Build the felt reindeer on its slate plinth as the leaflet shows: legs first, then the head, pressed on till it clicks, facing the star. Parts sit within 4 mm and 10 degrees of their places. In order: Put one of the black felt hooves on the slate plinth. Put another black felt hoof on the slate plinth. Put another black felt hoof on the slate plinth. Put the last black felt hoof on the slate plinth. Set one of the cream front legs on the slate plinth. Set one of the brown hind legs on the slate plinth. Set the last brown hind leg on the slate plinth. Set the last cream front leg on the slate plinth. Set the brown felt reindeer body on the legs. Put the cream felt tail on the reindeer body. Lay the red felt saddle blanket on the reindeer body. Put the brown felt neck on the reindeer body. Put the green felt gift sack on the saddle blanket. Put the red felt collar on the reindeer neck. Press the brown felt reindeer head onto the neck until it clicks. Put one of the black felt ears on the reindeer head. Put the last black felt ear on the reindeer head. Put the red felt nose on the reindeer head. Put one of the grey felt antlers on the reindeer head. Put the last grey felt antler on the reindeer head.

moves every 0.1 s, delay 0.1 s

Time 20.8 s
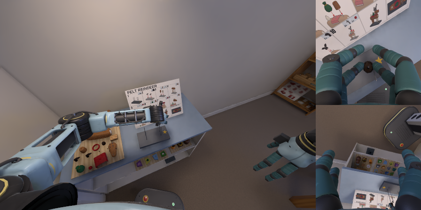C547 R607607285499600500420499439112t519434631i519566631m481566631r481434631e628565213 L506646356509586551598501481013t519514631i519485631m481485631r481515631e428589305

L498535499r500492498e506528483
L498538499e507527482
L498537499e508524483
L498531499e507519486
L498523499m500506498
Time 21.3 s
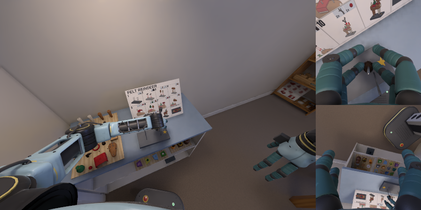C547 R607607286499600500420499439112t519434631i519566631m481566631r481434631e628565213 L506658356509586551598501481013t519514631i519485631m481485631r481515632e431599299

L498514499r500492497
Lm500506499r500491497
hold
hold
hold
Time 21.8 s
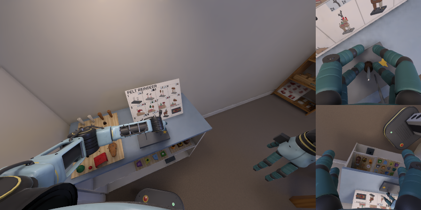C547 R607607286499600500420499439112t519434631i519566631m481566631r481434631e628565213 L506662356509586551598501481013t519514631i519485631m481486632r481515632e432601298

hold
Lr500490496
Lt500502500i500498500m500503498r500493496
Lt500508500i500493500m500496498r500499497
Lm500494498r500500497
Lm500494499r500501498
L499499499m500495501r500501499
Lr500502500
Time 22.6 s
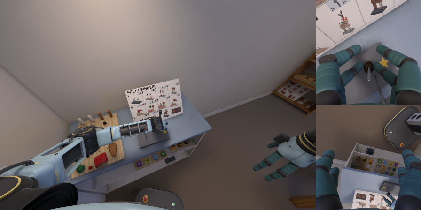C547 R607607285499600500420499439112t519434631i519566631m481566631r481434631e628565213 L506662356509586551598501481027t519522631i519479631m481481630r481518629e432600297

Lm500498501r500502500
Lr500502500
Lr500503501
Lr500502502
hold
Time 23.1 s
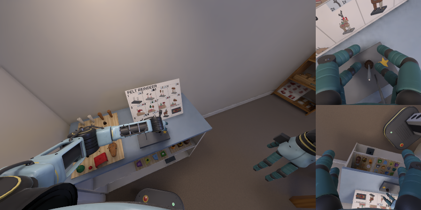C547 R607607285499600500420499439112t519434631i519566631m481566631r481434631e628565213 L506662356509586551598501480028t519522631i519478631m481479631r481522631e432601297

Lr500501501
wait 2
Le503507494
L500499499e506518483
Le510527473
Le514531467
Le518531464
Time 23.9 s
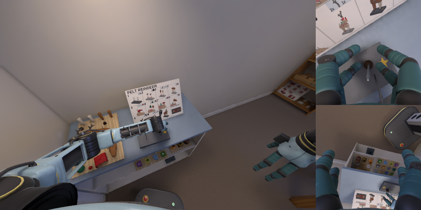C547 R607607285499600500420499439112t519434631i519566631m481566631r481434631e628565213 L507662356510586551598501480028t519522631i519478631m481479631r481522631e434607291

Le522529462
L497501499e520522468
Le514514479
hold
hold
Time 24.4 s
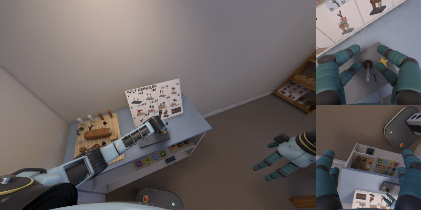C547 R607607286499600500420499439112t519434631i519566631m481566631r481434631e628565213 L506662356509586551598501480028t519522631i519478631m481479631r481522631e440615281

hold
L499499500
hold
L499498500t500501500i500499500m500498500r500501500
L499488499
L499475499
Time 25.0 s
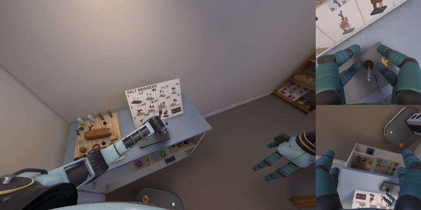C547 R607607286499600500420499439112t519434631i519566631m481566631r481434631e628565213 L506661356509586551598501480029t519523631i519478631m481477631r481523631e441615280

L499459499i500499500
L499448500
L496441500500499500500e500492514
L491440501500498500500e499490516
L476448503500494500500
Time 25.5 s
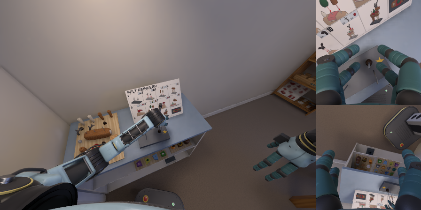C547 R607607286499600500420499439112t519434631i519566631m481566631r481434631e628565213 L505642356509585551598501481030t519523631i519477631m481477631r481523631e440613284

L460462505501490500500
L444481508501487501500
L434499509502484501500e467500489
L429511511502483501500e463500485
L427517511502483501500e463499482
